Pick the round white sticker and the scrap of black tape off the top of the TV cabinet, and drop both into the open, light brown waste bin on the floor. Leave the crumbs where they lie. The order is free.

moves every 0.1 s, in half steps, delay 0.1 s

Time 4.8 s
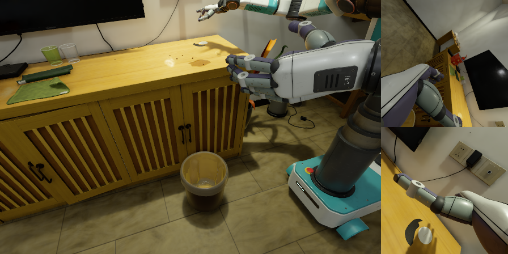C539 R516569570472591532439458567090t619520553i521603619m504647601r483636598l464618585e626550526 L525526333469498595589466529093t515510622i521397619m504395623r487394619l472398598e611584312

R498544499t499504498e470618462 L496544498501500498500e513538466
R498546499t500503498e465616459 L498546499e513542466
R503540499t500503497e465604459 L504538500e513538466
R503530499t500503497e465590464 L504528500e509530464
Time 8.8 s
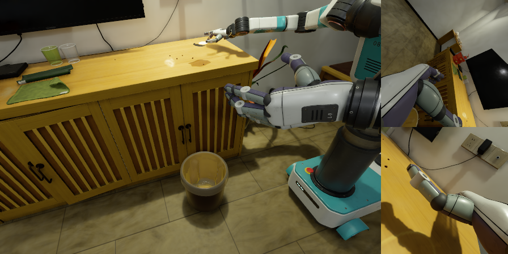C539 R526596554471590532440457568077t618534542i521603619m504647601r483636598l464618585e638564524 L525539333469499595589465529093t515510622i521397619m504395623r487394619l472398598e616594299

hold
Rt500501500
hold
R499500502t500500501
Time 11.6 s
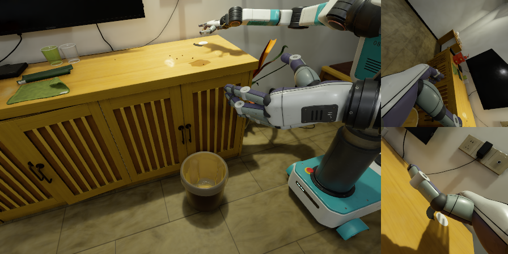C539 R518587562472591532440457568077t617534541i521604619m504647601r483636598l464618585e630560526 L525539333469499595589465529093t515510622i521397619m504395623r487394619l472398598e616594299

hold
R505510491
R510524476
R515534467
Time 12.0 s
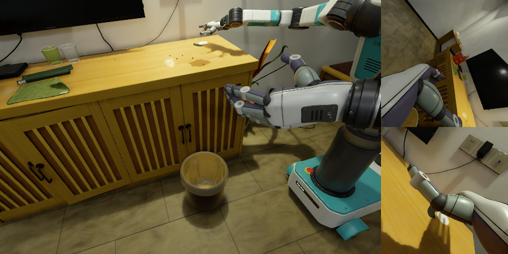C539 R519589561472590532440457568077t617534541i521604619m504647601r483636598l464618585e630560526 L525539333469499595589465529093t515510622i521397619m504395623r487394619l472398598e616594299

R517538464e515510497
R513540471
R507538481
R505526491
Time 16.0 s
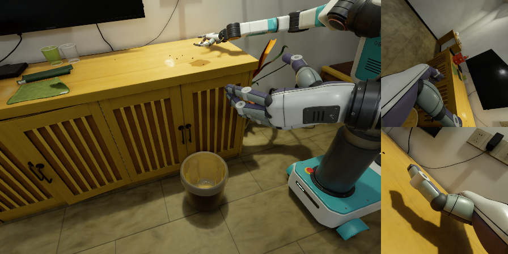C539 R516603560469589533440455567077t617534541i520604619m504647601r483636598l464618585e628563525 L526539332469498595589466529093t515510622i521397619m504395623r487394619l472398598e616594299

hold
R500516509i503499501
R496502512
R492486516i503500500e486478506
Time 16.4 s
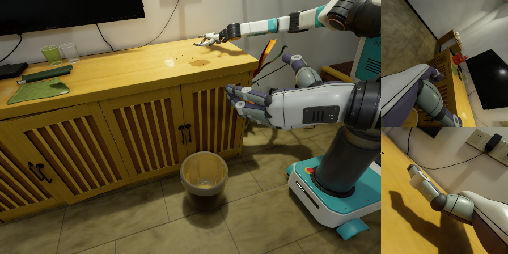C539 R516602561469589533441455566076t617534541i522602620m504647601r483636598l464618585e629564525 L526539332469498595589466529093t515510622i521397619m504395623r487394619l472398598e617594299

R488472514i500502499e487474507
R491456509i498501499
R492438512
R489428512
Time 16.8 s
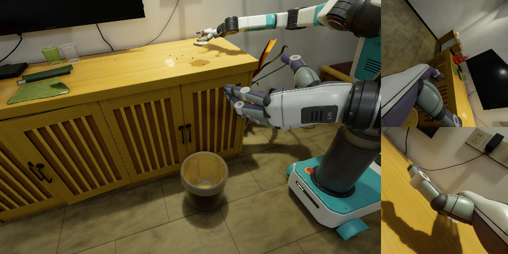C539 R514595563471590532440457567077t617534541i522603619m504647601r483636598l464618585e626560526 L525539332469498595589466529093t515510622i521397619m504395623r487394619l472398598e616595299

R495450506i499498501
Ri499497501
Ri500499501
R500500500i500502499
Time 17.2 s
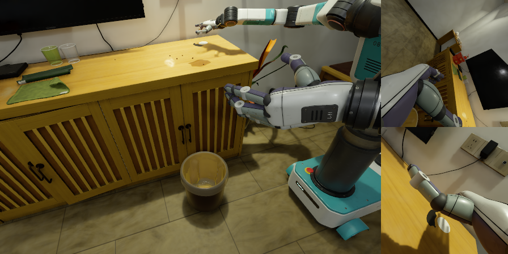C539 R513587565472591531440458568075t617534541i521601620m504647601r483636598l464618585e625558526 L525539333469498595589466529093t515510622i521397619m504395623r487394619l472398598e616594299

R502502496
R515512483
R529524466e530512498
R536532456
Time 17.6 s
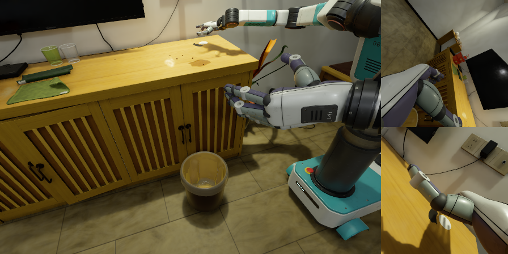C539 R515589562471590532440457568077t617534541i521603619m504647601r483636598l464618585e626559526 L525539333469498595589466529093t515510622i521397619m504395623r487394619l472398598e616594299

R538536457
R530538464
R520538474
R511524488
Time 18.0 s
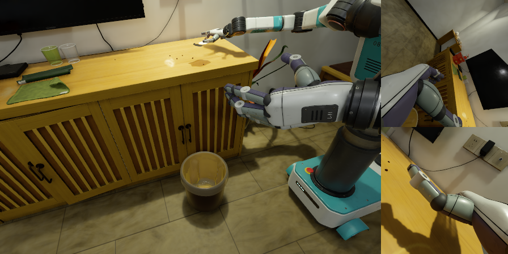C539 R522597553471590532440457568077t617534541i521603619m504647601r483636598l464618585e634564525 L525539332469498595589466529093t515510622i521397619m504395623r487394619l472398598e616594299

hold
hold
hold
R478524525
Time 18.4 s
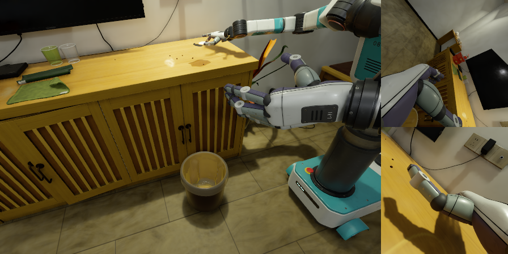C539 R523599553471590532440457568077t617534541i521603619m504647601r483636598l464618585e635565524 L525539332469498595589466529093t515510622i521397619m504395623r487394619l472398598e616594299

R460544547e454488506
R471532534
R494524515i503501500
Ri504504499
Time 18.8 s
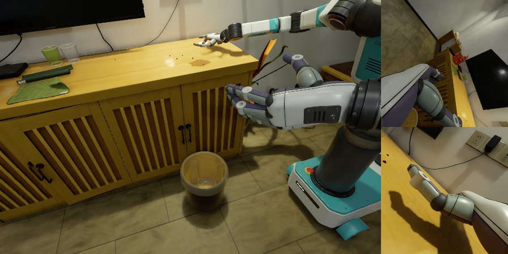C539 R518602558469589533440455566075t617534541i519601620m504647601r483636598l464618585e630564525 L526538332469498595589466529093t515510622i521397619m504395623r487394619l472398598e617594299

Ri506506498
Ri507507498
Ri507505498
Ri504498501
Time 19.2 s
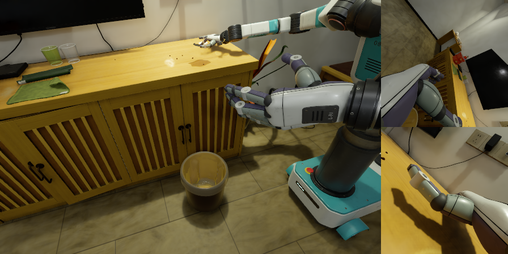C539 R518604559469589533441455567080t617534541i523609617m504647601r483636598l464618585e630564525 L525539332469498595589466529093t515510622i521397619m504395623r487394619l472398598e617594299

R498508504i501491503
R495494506i499490504
R491478509
R491466509i500494502
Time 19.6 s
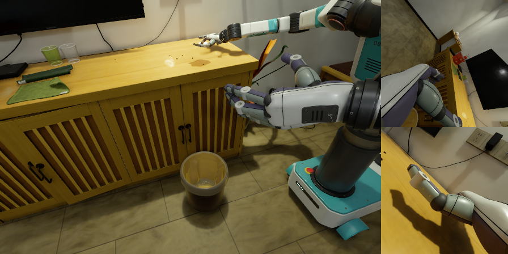C539 R517603559470590532441456567077t617534541i524604619m504647601r483636598l464618585e629564525 L525539332469498595589466529093t515510622i521397619m504395623r487394619l472398598e617594299

R493456510i501498501
R492440512e490478506
R489426512e487474507
R492444507
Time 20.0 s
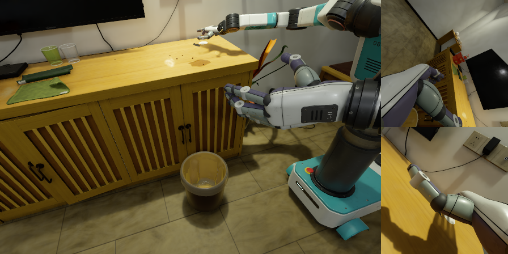C539 R515591562471590532440457568075t617534541i524600620m504647601r483636598l464618585e627560526 L525539333469498595589466529093t515510622i521397619m504395623r487394619l472398598e616594299

hold
R501498503
hold
R501500498
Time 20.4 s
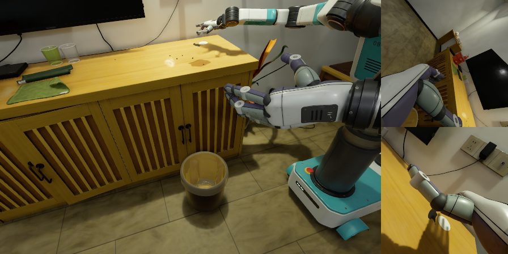C539 R514587563472591532440458568075t617534541i524600620m504647601r483636598l464618585e626558526 L525539333469498595589466529093t515510622i521397619m504395623r487394619l472398598e616594299

R506510488
R516524474
R520532465
R521536464
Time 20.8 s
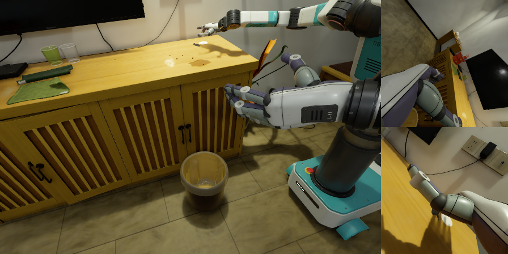C539 R517590559471590532440457568075t617534541i524600620m504647601r483636598l464618585e628560526 L525539332469498595589466529093t515510622i521397619m504395623r487394619l472398598e616594299

R517538471
R510538480
R505524491e504500500
R502508496
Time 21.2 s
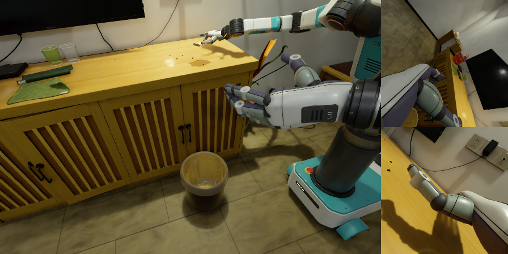C539 R519598554471590532440457568075t617534541i524600620m504647601r483636598l464618585e631564525 L525539332469498595589466529093t515510622i521397619m504395623r487394619l472398598e616594299

hold
hold
R479524527
R460544547
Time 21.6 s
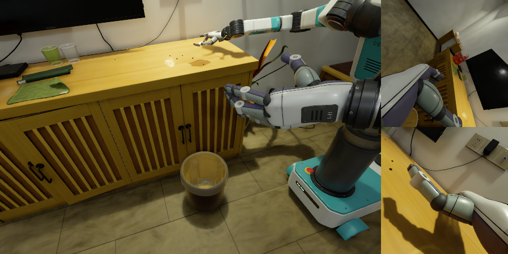C539 R519599554471590532440457568075t617534541i524600620m504647601r483636598l464618585e632563525 L525539332469498595589466529093t515510622i521397619m504395623r487394619l472398598e616594299

R471532534
R494524515i501500500
R499524511
hold
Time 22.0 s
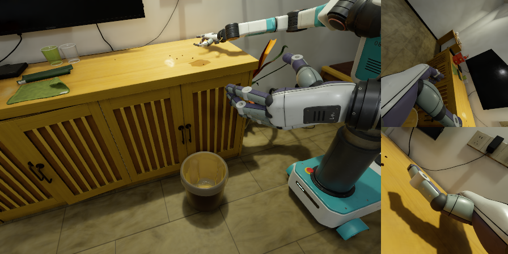C539 R514602559469589533441455566074t617534541i523598621m504647601r483636598l464618585e626563525 L526539332469498595589466529093t515510622i521397619m504395623r487394619l472398598e616594299

R499520511
R495506513
R491488518
R489470517e481476506
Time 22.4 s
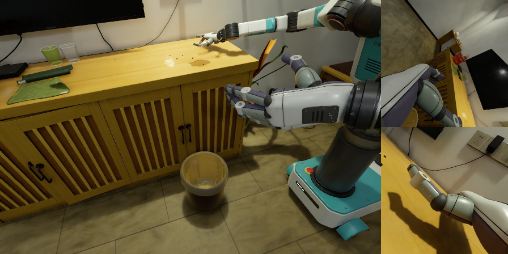C539 R513601559469589533440455567074t617534541i524597621m504647601r483636598l464618585e626563525 L525539332469498595589466529093t515510622i521397619m504395623r487394619l472398598e616595299

R491456513e486476506
R492436512e491480504
R492428512e489482503
R495450506
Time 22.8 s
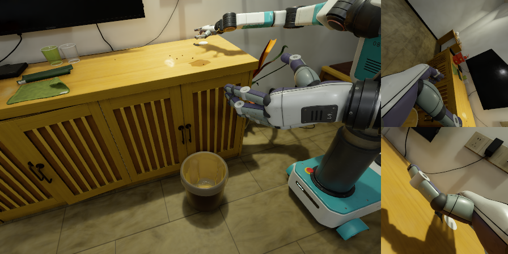C539 R511590563471590532440457567075t617534541i524600620m504647601r483636598l464618585e623558526 L525539333469498595589466529093t515510622i521397619m504395623r487394619l472398598e616595299

hold
hold
hold
R519512490
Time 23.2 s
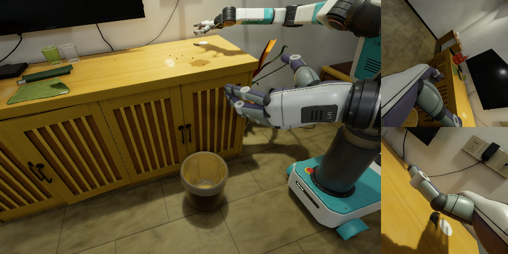C539 R511586563472591532440458568075t617534541i524600620m504647601r483636598l464618585e622557527 L525539333469498595589466529093t515510622i521397619m504395623r487394619l472398598e616594299

R540528480
R550536477
R549538476
R538540479
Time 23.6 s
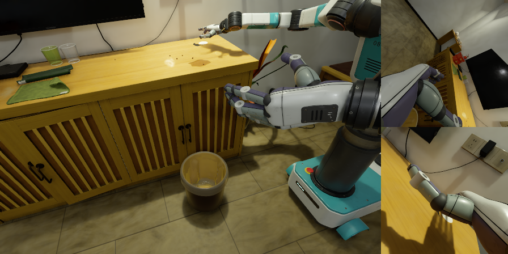C539 R519592559471590532440457568075t617534541i524600620m504647601r483636598l464618585e630562526 L525539333469498595589466529093t515510622i521397619m504395623r487394619l472398598e616594299

R527538487
R514524494
Re504494502
hold
